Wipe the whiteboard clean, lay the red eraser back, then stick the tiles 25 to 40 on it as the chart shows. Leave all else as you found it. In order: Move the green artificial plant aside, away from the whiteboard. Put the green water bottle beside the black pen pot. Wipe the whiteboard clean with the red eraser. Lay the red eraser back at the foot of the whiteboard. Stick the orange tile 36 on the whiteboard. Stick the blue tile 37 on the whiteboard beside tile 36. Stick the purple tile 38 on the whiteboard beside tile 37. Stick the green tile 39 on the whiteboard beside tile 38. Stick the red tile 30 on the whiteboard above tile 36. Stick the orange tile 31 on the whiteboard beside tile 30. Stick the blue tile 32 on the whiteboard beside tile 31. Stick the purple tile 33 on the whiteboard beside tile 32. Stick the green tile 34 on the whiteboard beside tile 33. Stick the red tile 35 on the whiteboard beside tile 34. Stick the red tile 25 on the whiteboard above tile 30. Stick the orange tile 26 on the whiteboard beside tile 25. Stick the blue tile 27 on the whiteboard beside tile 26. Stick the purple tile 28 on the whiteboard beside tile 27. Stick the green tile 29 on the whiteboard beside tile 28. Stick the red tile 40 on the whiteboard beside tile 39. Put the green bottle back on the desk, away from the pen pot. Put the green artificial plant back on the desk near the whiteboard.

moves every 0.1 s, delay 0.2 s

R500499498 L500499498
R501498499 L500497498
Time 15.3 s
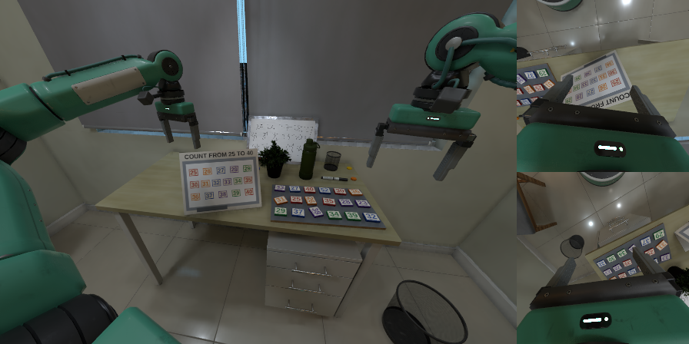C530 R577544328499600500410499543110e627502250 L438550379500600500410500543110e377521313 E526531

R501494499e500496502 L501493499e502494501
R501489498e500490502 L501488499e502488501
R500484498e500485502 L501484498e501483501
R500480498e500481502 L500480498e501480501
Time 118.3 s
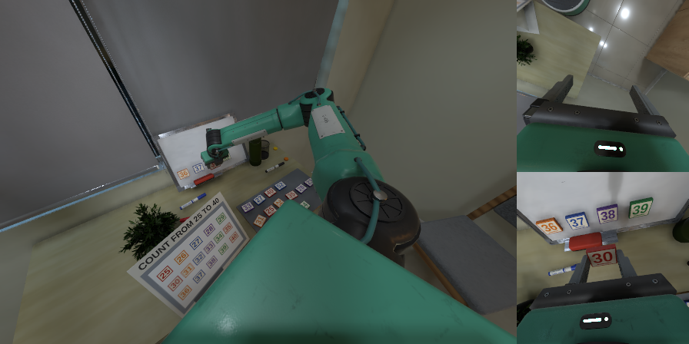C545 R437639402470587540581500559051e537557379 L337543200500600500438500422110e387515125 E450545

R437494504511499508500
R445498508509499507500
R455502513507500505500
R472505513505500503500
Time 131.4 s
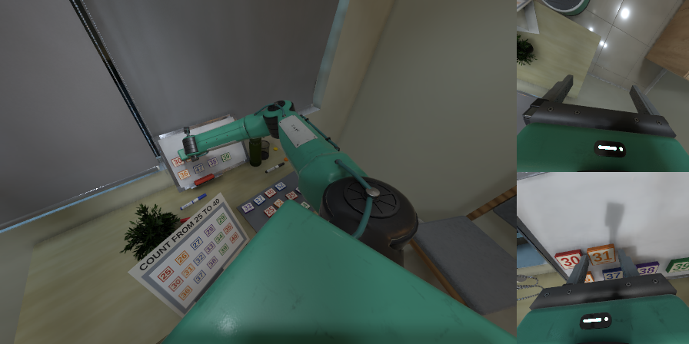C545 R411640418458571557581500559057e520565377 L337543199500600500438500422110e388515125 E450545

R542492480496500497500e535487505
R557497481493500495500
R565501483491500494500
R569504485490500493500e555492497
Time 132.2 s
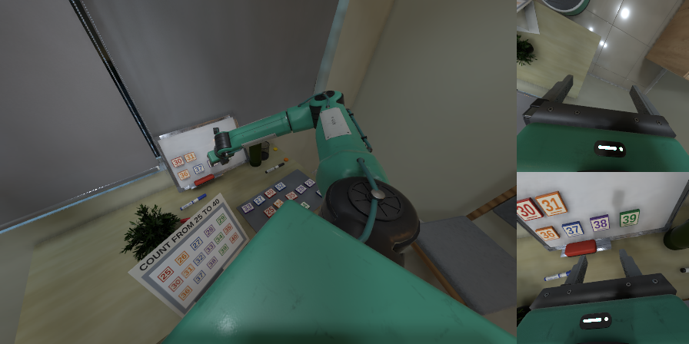C545 R457640405469586541581500559062e559557377 L337543200500600500438500422110e387515125 E450545

R570508488489500492500
R570509488489500493500
R569509489490500493500
R569509489490500492500
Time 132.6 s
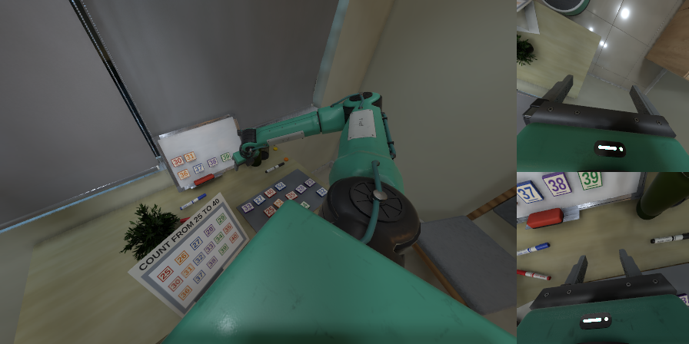C545 R486643401479594527581501559062e582557369 L337543200500600500438500422110e387515125 E450545

R569509489489500492500
R569509490489500492500
R569509490490500493500
R569510489490500493500e529499472
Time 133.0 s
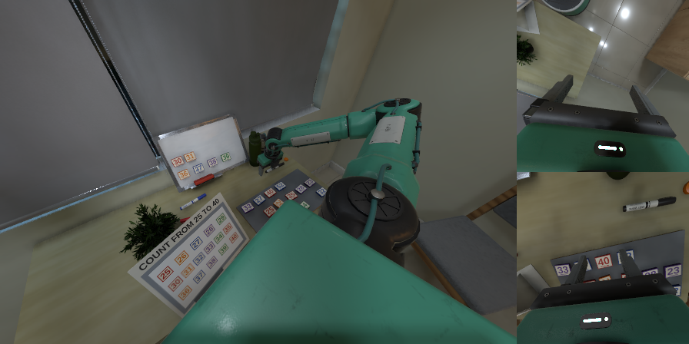C545 R516647397490599513581500559062e600556357 L337543200500600500438500422110e387515126 E450545

R568510489489500492500e525501473
R567510489489500492500
R567511490490500493500
R568514490490500493500
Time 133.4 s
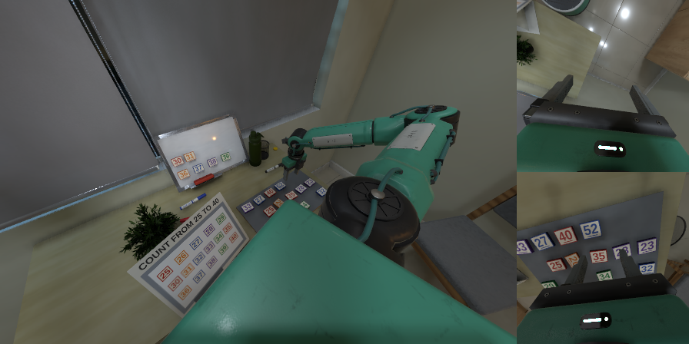C545 R546652393502600498580500559062e612555346 L337543200500600500438500422110e387515126 E450545

R566516490490500493500e510498487 Le499499501
R558519491492500493500e505500493
R547521493493500494500
R531519495
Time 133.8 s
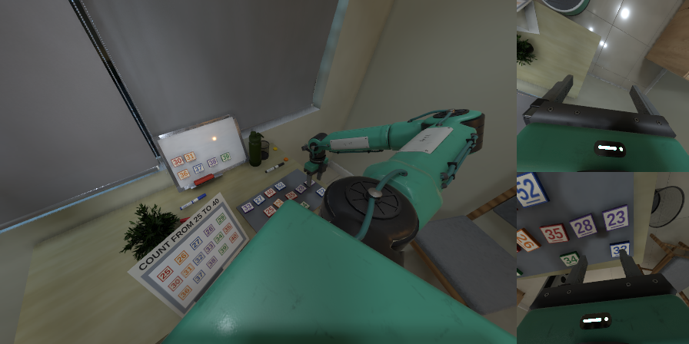C545 R574660390512598484580500559062e617554340 L337543200500600500438500422110e386515126 E450545

R515515498498500498500
R505508498
hold
hold
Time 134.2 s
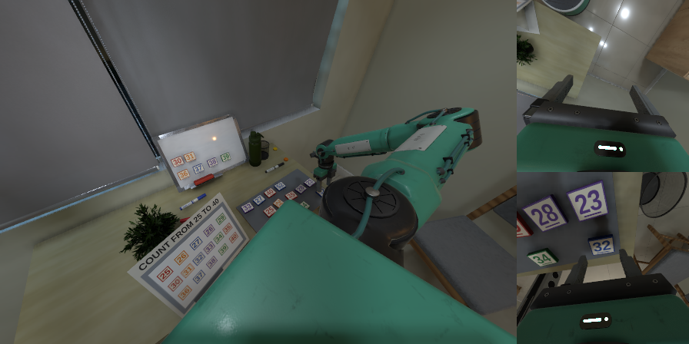C545 R582666389515597479580500559062e615554342 L337543200500600500438500422110e387515126 E450545

hold
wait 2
R499499499
hold
hold
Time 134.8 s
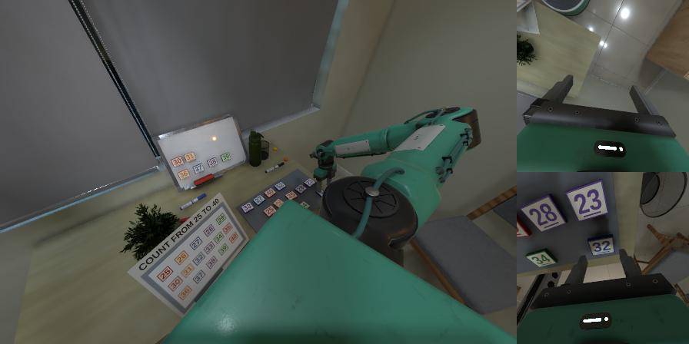C545 R582666389515597479580500559062e616554342 L337543200500600500438500422110e387515126 E450545

hold
R500505499
R501511499
R501516499
